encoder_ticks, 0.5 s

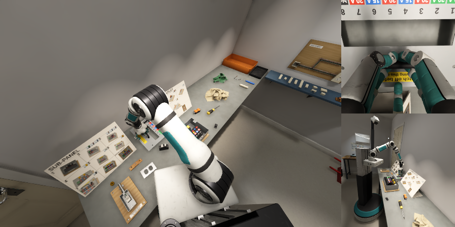R joints -35 50 97 -22 35 -105, 540 268 74, 11 -18 -98, -92 36 -17, 45, tips 0 -12 148, 11 -4 148, 8 14 152, -37 51 146, -17 -3 152. Torso joints 830. Base. Camera 19 172 921, 62 -15 -77, -23 -97 0
1653,2621,3154,1797,2445,859,45,0,-12,148,11,-4,148,8,14,152,-37,51,146,-17,-3,152,830,0,0,2048

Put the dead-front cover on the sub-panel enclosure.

1637,2416,3263,1859,2538,947,31,0,2,141,2,2,143,12,7,150,-40,54,147,-11,-11,150,830,0,0,2048
